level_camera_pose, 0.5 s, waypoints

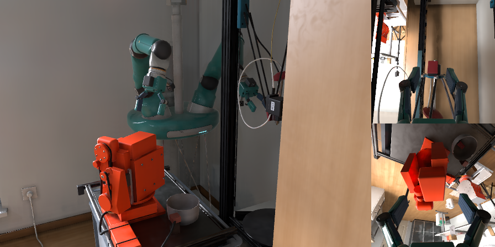R -138 301 1116, -22 93 -31, 82 0 -57, 96. L 290 317 1238, 31 51 -80, 93 0 36, 54. Camera 1335, -1 29 96, 100 2 0
R465575529478593469582500443096 L573579560531551420593500536054

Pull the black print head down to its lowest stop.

L579585544
